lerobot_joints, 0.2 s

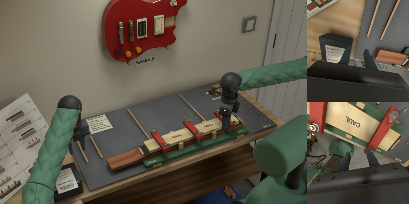R joints 120 47 -101 127 -67 87 40, 563 -130 120, 0 0 -100, 62 -79 0, 46. L joints 108 73 -90 107 100 -104 34, 677 508 133, 0 0 -100, -1 -100 0, 38. Torso joints 485. Base. Camera -478 721 1150, 74 -35 -57, -44 -90 -1
{"right_j1.pos": 120.1, "right_j2.pos": 46.9, "right_j3.pos": -101.3, "right_j4.pos": 127.5, "right_j5.pos": -67.4, "right_j6.pos": 86.6, "right_j7.pos": 39.7, "right_grip.pos": 42, "left_j1.pos": 108.0, "left_j2.pos": 73.3, "left_j3.pos": -90.2, "left_j4.pos": 106.7, "left_j5.pos": 99.9, "left_j6.pos": -104.4, "left_j7.pos": 34.1, "left_grip.pos": 34, "t1.pos": 485.3, "forward.pos": 0.0, "left.pos": 0.0, "turn_left.pos": 0.0}

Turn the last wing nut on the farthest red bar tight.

{"right_j1.pos": 118.9, "right_j2.pos": 48.2, "right_j3.pos": -100.6, "right_j4.pos": 126.4, "right_j5.pos": -68.6, "right_j6.pos": 87.6, "right_j7.pos": 30.9, "right_grip.pos": 42, "left_j1.pos": 108.0, "left_j2.pos": 73.3, "left_j3.pos": -90.1, "left_j4.pos": 106.7, "left_j5.pos": 99.9, "left_j6.pos": -104.4, "left_j7.pos": 34.2, "left_grip.pos": 34, "t1.pos": 485.3, "forward.pos": 0.0, "left.pos": 0.0, "turn_left.pos": 0.0}
